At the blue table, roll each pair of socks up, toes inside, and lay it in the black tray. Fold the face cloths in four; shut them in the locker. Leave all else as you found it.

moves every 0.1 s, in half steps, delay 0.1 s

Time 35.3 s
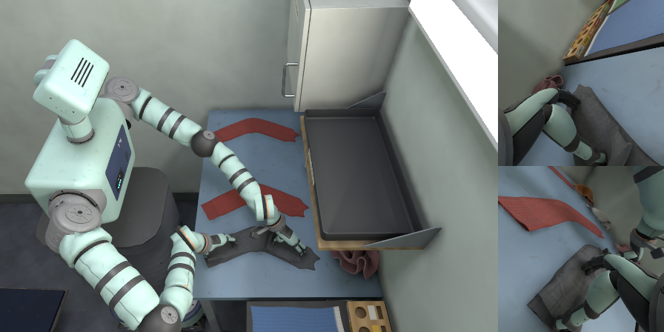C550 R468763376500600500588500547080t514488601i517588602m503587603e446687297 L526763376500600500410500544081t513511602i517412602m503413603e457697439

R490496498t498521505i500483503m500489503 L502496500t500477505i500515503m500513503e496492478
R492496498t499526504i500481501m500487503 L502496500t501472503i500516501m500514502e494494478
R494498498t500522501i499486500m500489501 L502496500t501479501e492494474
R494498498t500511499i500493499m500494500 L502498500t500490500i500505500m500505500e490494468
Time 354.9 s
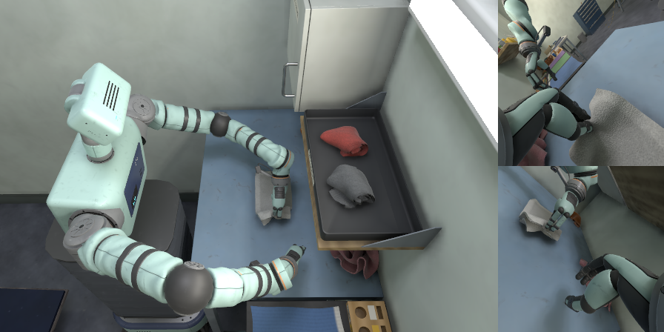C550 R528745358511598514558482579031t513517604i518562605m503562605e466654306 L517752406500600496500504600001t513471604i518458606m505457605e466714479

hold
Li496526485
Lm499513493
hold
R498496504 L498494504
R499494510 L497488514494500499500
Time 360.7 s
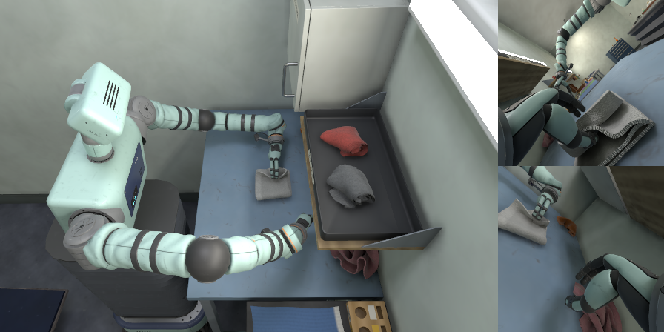C550 R537741383514597519557476579031t513517604i518562605m503562605e473658322 L517755451500584446500554584041t512487604i518434605m503434605e447726498

L497492514506500501500
L496490518508500499500
L496490518508500499500
L496490516506500501500
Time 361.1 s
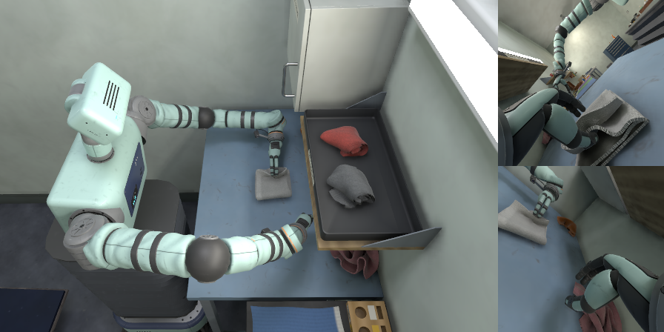C550 R537741383514597519557476579031t513517604i518562605m503562605e473658322 L517754455500587450500550587041t512487604i518434605m503434605e447724500

L496490516506500501500
L498490516506500501500
L498488516508500501500
L495480516514494499500
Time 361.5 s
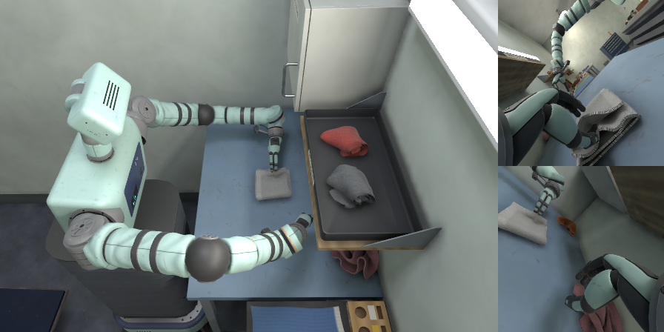C550 R537741383514597519557476579031t513517604i518562605m503562605e473658322 L517752459500589454499546589041t512487604i518434605m503434605e447722502

L492470517522488500500
L492466519524486502500
L492466519524486502500
L492468517524484502500
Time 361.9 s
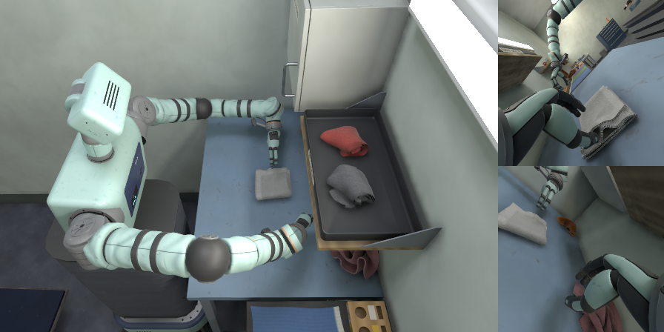C550 R537741383514597519557476579031t513517604i518562605m503562605e473658322 L516747463502595468492532594041t512487604i518434605m503434605e444718508

L494470518522486502500
L495480510512492501500
L496490502
L498496500
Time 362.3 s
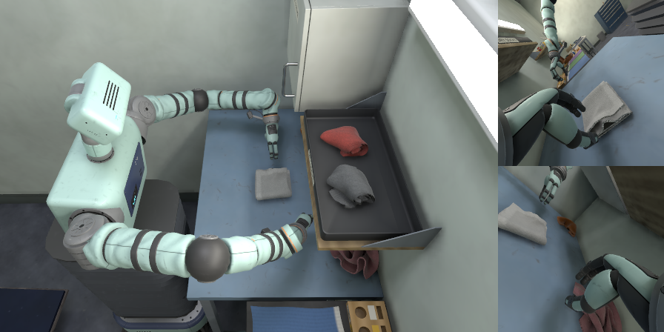C550 R537741383514597519557476579031t513517604i518562605m503562605e473658322 L515742467503598482483518597041t512487604i518434605m503434605e442713513

L498498498500500500500
L498496498
R498498498502504498500t500502500i500497500m500497500 L498494496500498500500t500498500i500502500m500502500
R504500496500516500500t500503500m500498500 L497490486500490502500t501494500i500504500
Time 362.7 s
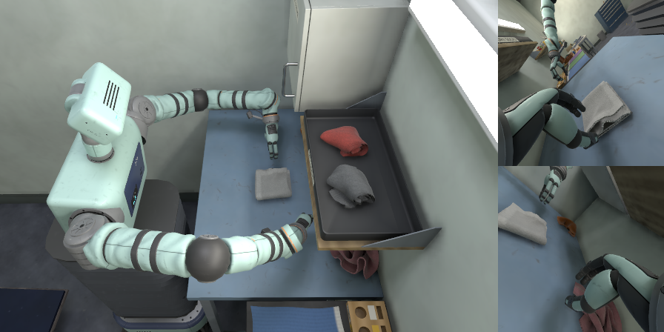C550 R537741383514597519557476579031t513517604i518562605m503562605e473658322 L515742467503598483483518597041t512487604i518434605m503434605e442712513

R509502493500526502500t501515497i500490498m500495499 L497484472500482504500t500499500i500502500
R511504493500532502500t500501500i500499500m500499500 L495480467500478504500t500493499i499504500m500502500
R513504493498534500500t501511498i500491498m500495499 L495480465500476504500t500502500i500499500m500500501
R511504493498534500500t499495502i500503501m500500501 L497482466499476506500m500499500
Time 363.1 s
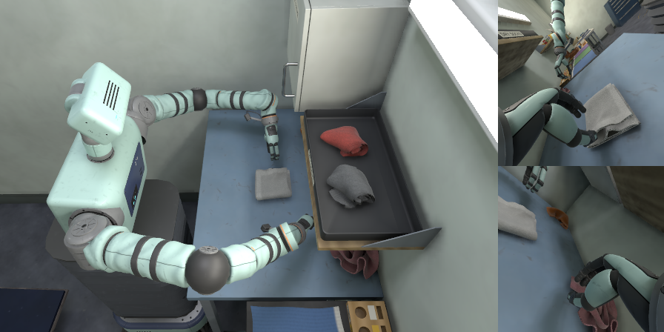C550 R539742382516597517570477568018t513526603i518555604m503558605e473664316 L515740463503598483471517594035t513484604i518437605m503436605e441712514

R513504491500534500500 L497482468499476506500i500498500m500499500
R515504493500534500500t499494501m500502500 L497480468500476504500
R513504493500534500500m500501500 L497480468500476504500
R513502493500532500500 L495480467500476504500
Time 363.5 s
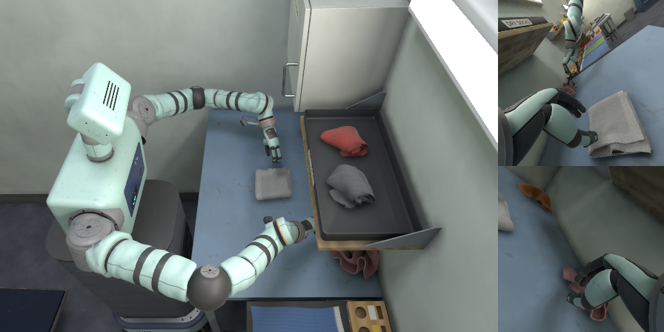C550 R543744381519598511585478547022t513522605i518557605m503558606e473674312 L515736456502599484453515587037t513485604i518436605m503436605e441711515

R513502495498532500500 L495482467500476504500
R510506497498532502500 L495484467498478504500
R510508499500532502500 L495486469496478502500
R510506501500532500500 L495488469496478502500
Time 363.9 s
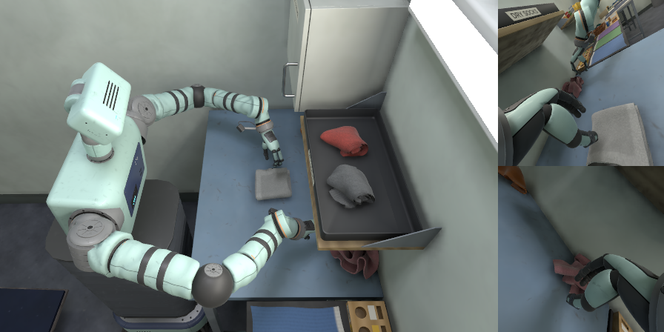C550 R546745379520598506595480525024t512521604i518558605m503558605e474678316 L514733449501599483438514577037t513486604i518436605m503436605e442709515

R508506501500532500500 L495488467496478504500
R508508499500532502500 L495488467496478504500
R508508499500532502500 L493488467498478502500
R508506499500532500500 L493486467498476502500
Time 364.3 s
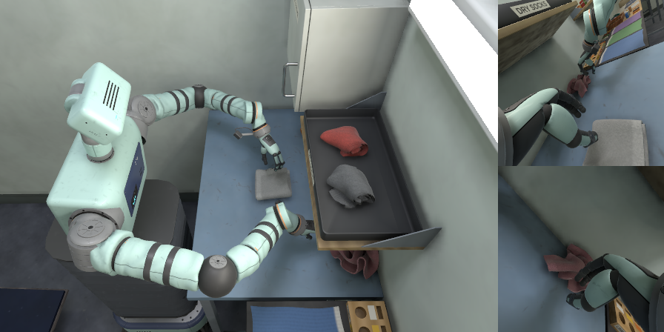C550 R548748379519598501598481501024t512521604i518558605m503558605e476681322 L514731442502598480425514564037t513486604i518436605m503436605e443709514

R508506501500532500500 L493488467496476504500
R510508501500530502500e505510549 L493488467496478502500
R508506499498528502500 L495488471498480502500
R502500500498518500500 L496490482498488502500
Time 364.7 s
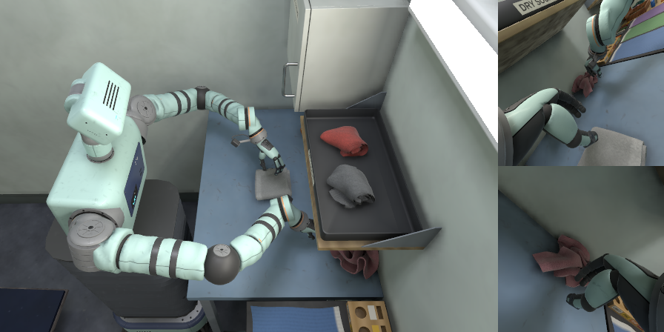C550 R551750379517598497596482477024t512521604i518558605m503558605e477684331 L513729435504598479414514550037t513486604i518436605m503436605e446709511

R498500500
hold
hold
R513510493500504498500
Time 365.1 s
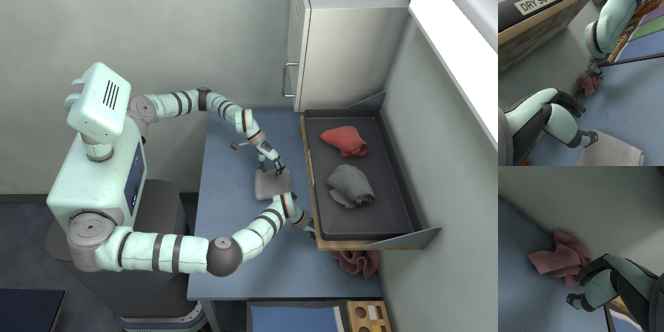C550 R552751379517598495594482469024t512521604i518558605m503558605e477684334 L512728432504597478412514545037t513486604i518436605m503436605e448709510

R527526489498508496500
R531532489498508496500
R529530489498508496500
R517522492
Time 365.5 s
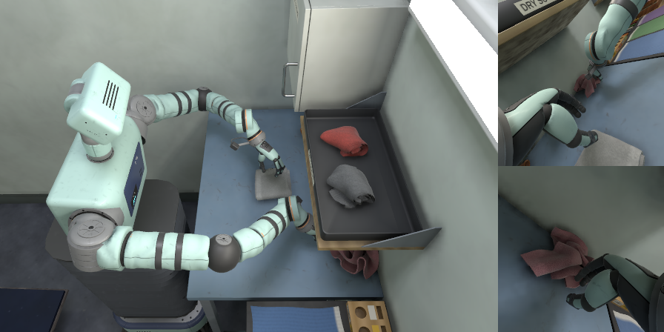C550 R557756378518598493592481465024t512521604i518558605m503558605e477690340 L512728433504597478412514545037t513486604i518436605m503436605e448709510

R504512496
R498510498500500498500
R496510498
R500504496
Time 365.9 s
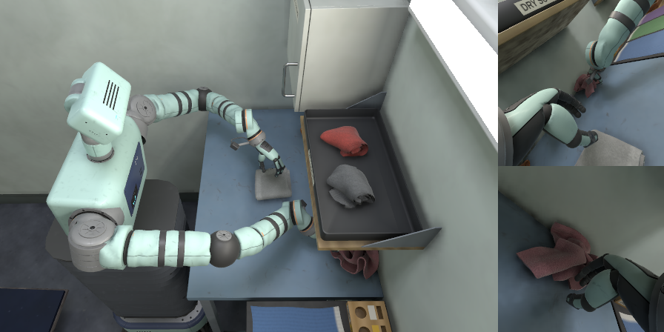C550 R560760377519598492591479463024t512521604i518558605m503558605e476694344 L512728433504597478412514545037t513486604i518436605m503436605e448709510

R507500495
R509500495502500500500
R507498495502500502500
R507498493
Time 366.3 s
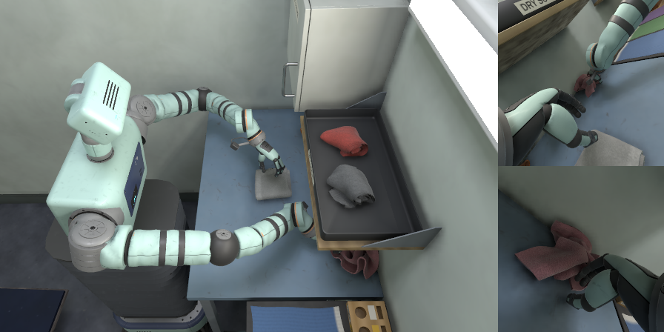C550 R561762376519598493591480463024t512521604i518558605m503558605e476695346 L512728433504597478412514545037t513486604i518436605m503436605e448709510

R507498493
R503498494502500504500
R498498498505500509500
R498500498505500509500
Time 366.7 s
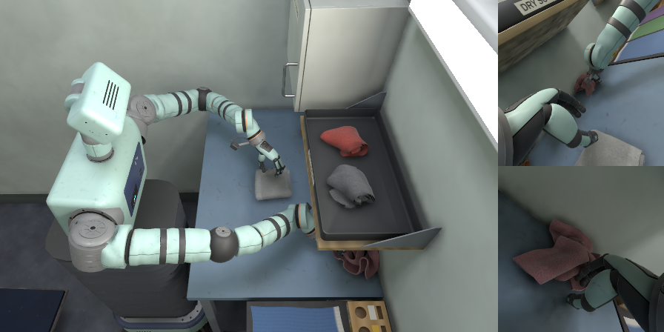C550 R563762376517598494591482463024t512521604i518558605m503558605e475697349 L512728433504597478412514545037t513486604i518436605m503436605e448709510

R498500496503500508500
R498498496503500510500
R498498498503500508500
R496498498502500504500
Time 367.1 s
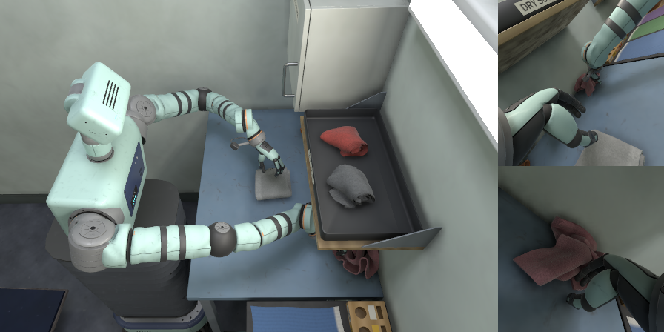C550 R564763375509600497592490463024t512521604i518558605m503558605e474698354 L512728433504597478412514545037t513486604i518436605m503436605e448709510

hold
hold
hold
R492498497t500505500i500495500m500495500
